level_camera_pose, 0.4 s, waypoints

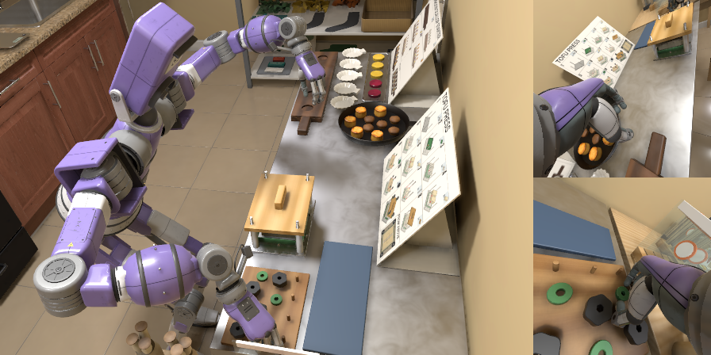R -101 930 536, 0 100 0, 67 0 -74, 20, tips 17 22 106, 17 71 107, 6 43 74, -10 40 66. L 64 785 1297, 0 100 -1, -52 1 85, 42, tips 15 -18 125, 23 -76 125, 6 -75 126, -10 -40 66. Base. Camera 936, -7 65 76, 99 10 0
R475733384500600500567500426020t500500500i500500500m500500500r500500500 L516696574500600499448501585042t500500500i500500500m500500500r500500500 B500500500

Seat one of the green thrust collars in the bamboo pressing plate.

R475733384500600500567500426013t501504499i500493501 L516696574500600499448501585043r500500499
